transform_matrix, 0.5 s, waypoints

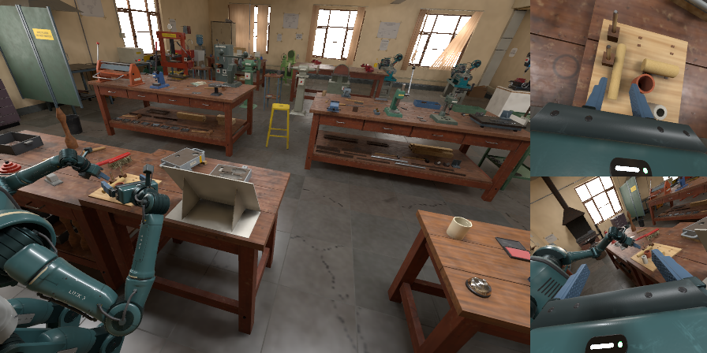R 368 -230 323, 27 96 -7, 94 -28 -20, 110. L 561 226 101, 57 8 -82, 14 -99 0, 40. Base. Camera -84 -924 788, 80 32 -52, 40 -92 6
right matrix: 0.213 0.938 0.273 0.368 0.011 -0.281 0.960 -0.230 0.977 -0.201 -0.070 0.323; gripper: 0.110
left matrix: 0.811 0.137 0.569 0.561 0.110 -0.990 0.083 0.226 0.575 -0.005 -0.818 0.101; gripper: 0.040
base: 0.000 0.000 0.000

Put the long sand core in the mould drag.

left matrix: 0.816 0.138 0.562 0.596 0.107 -0.990 0.088 0.233 0.568 -0.012 -0.823 0.056
